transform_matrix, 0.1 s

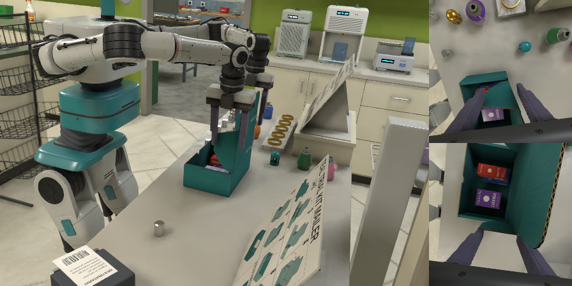R 515 -95 984, 0 8 -100, 100 -3 0, 72. L 522 146 983, 0 -9 -100, 100 -3 0, 72. Base. Camera 764 -1118 1415, -25 89 -38, 95 30 8
right matrix: 0.027 1.000 0.003 0.515 0.996 -0.027 0.084 -0.095 0.084 0.001 -0.996 0.984; gripper: 0.072
left matrix: 0.030 1.000 -0.001 0.522 0.996 -0.030 -0.086 0.146 -0.086 0.002 -0.996 0.983; gripper: 0.072
base: 0.000 0.000 0.000

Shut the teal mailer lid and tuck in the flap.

right matrix: 0.026 1.000 0.006 0.516 0.992 -0.027 0.127 -0.077 0.127 0.003 -0.992 0.984; gripper: 0.051
left matrix: 0.030 1.000 -0.004 0.521 0.991 -0.030 -0.129 0.128 -0.129 0.000 -0.992 0.984; gripper: 0.051
